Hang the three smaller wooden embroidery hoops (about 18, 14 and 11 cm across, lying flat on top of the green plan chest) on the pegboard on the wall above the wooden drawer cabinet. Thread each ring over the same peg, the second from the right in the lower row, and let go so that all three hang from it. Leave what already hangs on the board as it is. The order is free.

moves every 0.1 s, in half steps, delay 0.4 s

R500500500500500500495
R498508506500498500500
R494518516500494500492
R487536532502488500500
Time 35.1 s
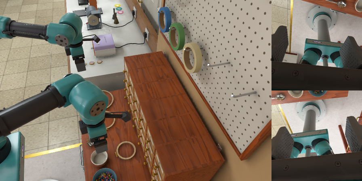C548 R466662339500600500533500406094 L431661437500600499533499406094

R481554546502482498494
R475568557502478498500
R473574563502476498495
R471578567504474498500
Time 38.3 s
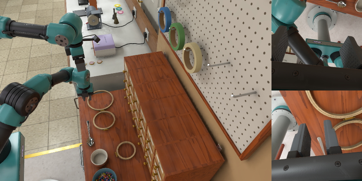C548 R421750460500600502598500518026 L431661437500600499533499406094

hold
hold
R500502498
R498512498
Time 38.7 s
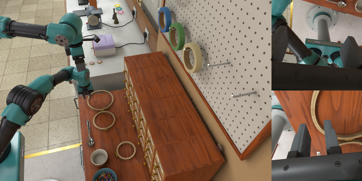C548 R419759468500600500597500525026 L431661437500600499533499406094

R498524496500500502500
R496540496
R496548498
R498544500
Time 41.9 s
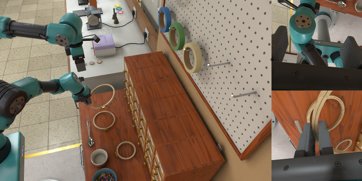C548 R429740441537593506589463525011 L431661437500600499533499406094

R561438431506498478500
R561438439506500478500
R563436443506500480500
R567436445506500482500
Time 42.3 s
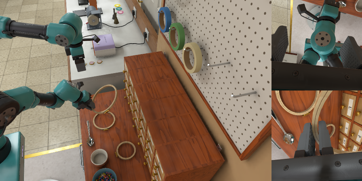C548 R440728423555583512579444524011 L431661437500600499533499406094

R569436445506500482500
R569434449506500482500
R569434451506500484500
R571434450506500484500
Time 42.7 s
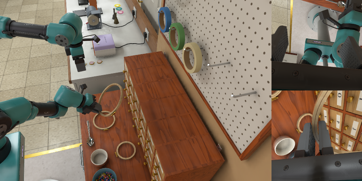C548 R453714409567572517569431521011 L431661437500600499533499406094

R571432450506500482500
R569434451506500482500
R569434451506500484500
R571434450506500484500
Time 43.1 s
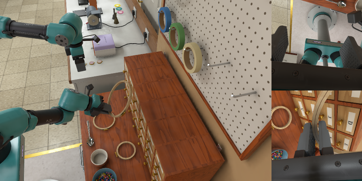C548 R468700398576562519559422518011 L431661437500600499533499406094

R573432450506500484500
R571434452506500484500
R571432452506500484500
R571432452506502484500
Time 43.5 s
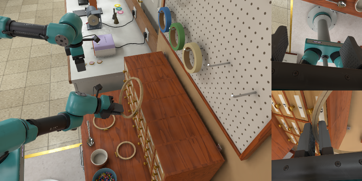C548 R484685387583551522549414515011 L431661437500600499533499406094

R569434455504502484500
R571434456504500484500
R573432458504500486500
R575432462504500486500
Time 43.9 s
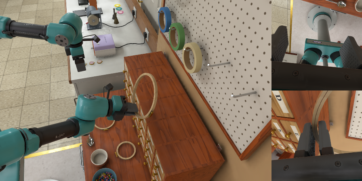C548 R500670376589540524538408511011 L431661437500600499533499406094

R577434468504500486500
R578442478504500490500
R572448490504500492500
R558462501
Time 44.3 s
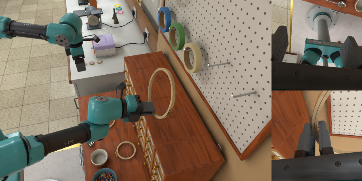C548 R516656366593529524528404508011 L431661437500600499533499406094

R536480507
R518490508
hold
hold
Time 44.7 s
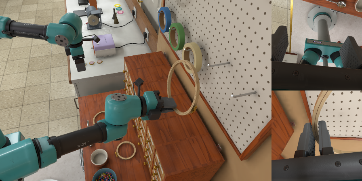C548 R533642361594521525520402506011 L431661437500600499533499406094

hold
R510502504
R524502509500500498500
R540506517500500496500
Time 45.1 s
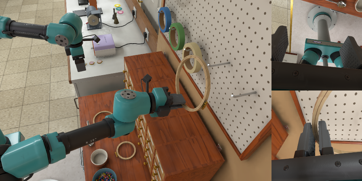C548 R538640362595520525520402506011 L431661437500600499533499406094

R552506521502502492500
R562506523504502486500
R569506525506500482500
R569510525508500480500
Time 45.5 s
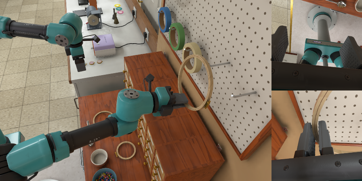C548 R542640364595520525519402506011 L431661437500600499533499406094

R567514525506500480500
R554518517504500486500
R540522511
R524518507
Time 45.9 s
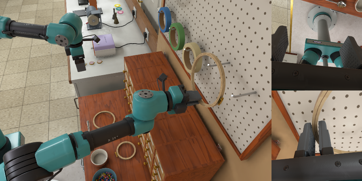C548 R556642369596509525509400502011 L431661437500600499533499406094

R514516506
R506508502
R502504500
hold
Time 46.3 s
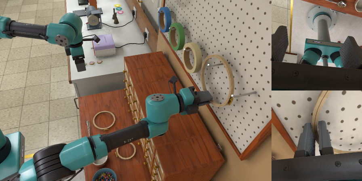C548 R566646372597501525501400500011 L431661437500600499533499406094

hold
R502502500500500500516
hold
hold
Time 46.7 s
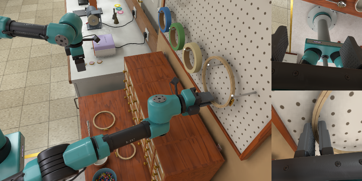C548 R568647373597501525501400500011 L431661437500600499533499406094

hold
hold
hold
hold
hold
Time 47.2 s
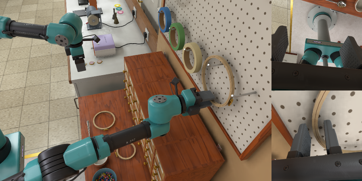C548 R568648373597500525500400500027 L431661437500600499533499406094

hold
hold
R484500496
R466500491
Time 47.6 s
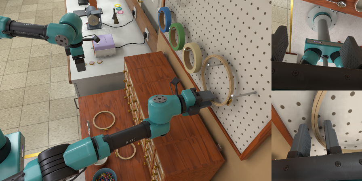C548 R568648373597501525500400500027 L431661437500600499533499406094

R444498485498498502500
R422508488496498504500
R408516496492496510500
R400530508488492518500
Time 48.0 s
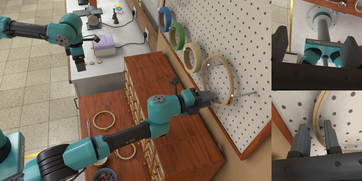C548 R566648373597501525501400500027 L432661437500600499533499406094

R402538518484492522500
R400544524483490524500
R405550528483490526500
R407550528481488526500
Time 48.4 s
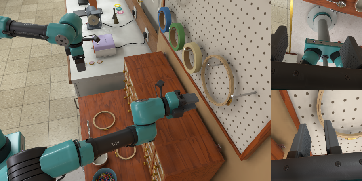C548 R550650370596505526504400503027 L431661437500600499533499406094

R407556532481488526500
R407556530481488526500
R411558532481488526500
R413562532481488526500
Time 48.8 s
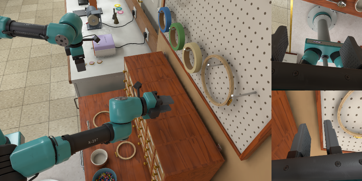C548 R529659375592524531520403516027 L431661437500600499533499406094

R417566534481488526500
R419568534481488526500
R421574536481488526500
R427576534483488524500
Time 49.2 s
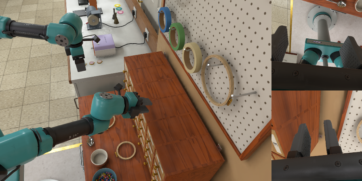C548 R508671381582546534536412532027 L431661437500600499533499406094

R429582536481486526500
R433582533481486526500
R435584535481488526500
R437582535483488526500
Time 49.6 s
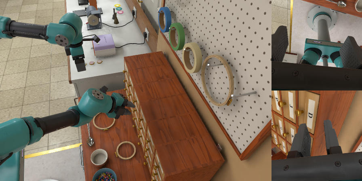C548 R490686389568565533548426548027 L431661437500600499533499406094

R437584537483488526500
R439584535481488524500
R439582535481486524500
R439582535481486526500
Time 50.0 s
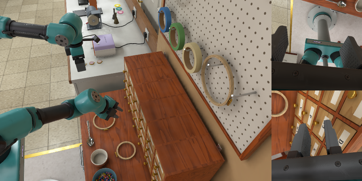C548 R475704396551581529555444562027 L431661437500600499533499406094

R439584537481488526500
R441582539481488526500
R443582539481488524500
R447582537482488522500
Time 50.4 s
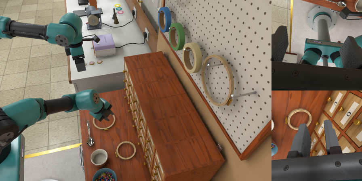C548 R462722404532593521557464574027 L431661437500600499533499406094

R455584531484490518500
R468584523488494514500
R482568514
R494546504
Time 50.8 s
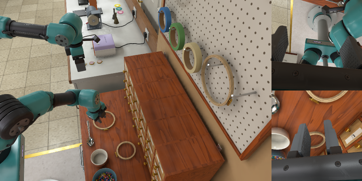C548 R448741413511599508554487583027 L431661437500600499533499406094

R500524500
R502506500500500500500
hold
hold
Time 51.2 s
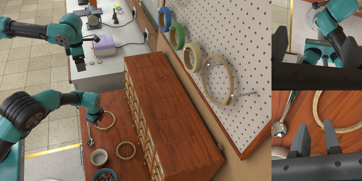C548 R441758418500600500550500586027 L431661437500600499533499406094

R498510500
R498522502
R498536502
R498542502
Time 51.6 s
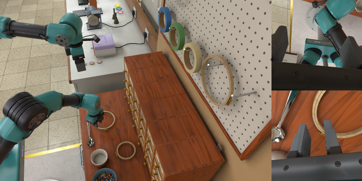C548 R441761418500600500550500586027 L431661437500600499533499406094

R498538500
R500528500
R500514500
hold
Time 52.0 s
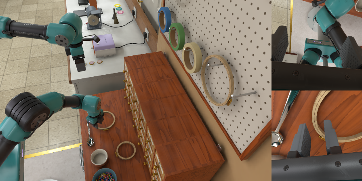C548 R440765418500600500550500586027 L431661437500600499533499406094

hold
hold
R500500500500500502473
hold
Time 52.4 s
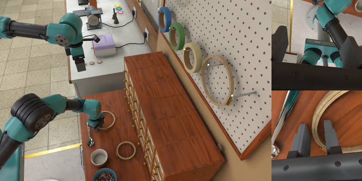C548 R440772418500600500550500586027 L431661437500600499533499406094

R500500500500500500500
hold
hold
hold
hold
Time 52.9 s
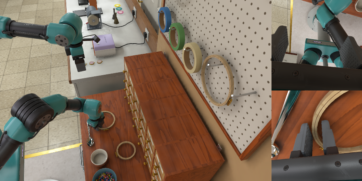C548 R440772418499600500550500586015 L431661437500600499533499406094

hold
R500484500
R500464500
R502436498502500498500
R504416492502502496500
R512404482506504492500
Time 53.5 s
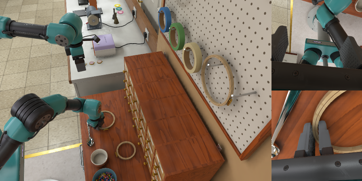C548 R440772418500600500550500586011 L431661437500600499533499406094

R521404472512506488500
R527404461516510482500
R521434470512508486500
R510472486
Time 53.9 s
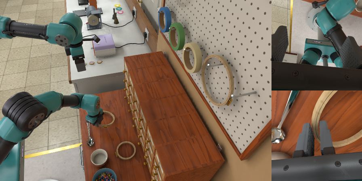C548 R441759418502600501551498586014 L431661437500600499533499406094

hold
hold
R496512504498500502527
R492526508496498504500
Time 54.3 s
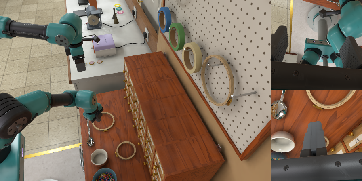C548 R445739411513599510555484582000 L431661437500600499533499406094

R486546512494496508500
R482564516490494510500
R480572518490494512500
R480566518490494512500
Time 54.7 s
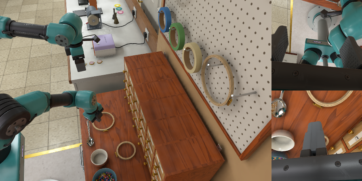C548 R445740411512599510555485582000 L431661437500600499533499406094

R484552514492496508500
R490534510496498504500
R496514504498498502500
hold
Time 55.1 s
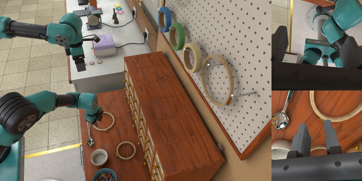C548 R442753414505600504552494585027 L431661437500600499533499406094

R500500500
hold
R500502500
R500510500
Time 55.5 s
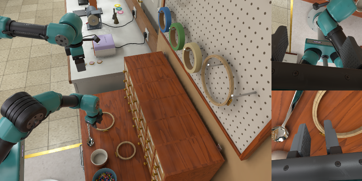C548 R439761416500600500550500586027 L431661437500600499533499406094

R500522500
R500536500
R500544500
R500540500
R500528500500502502500
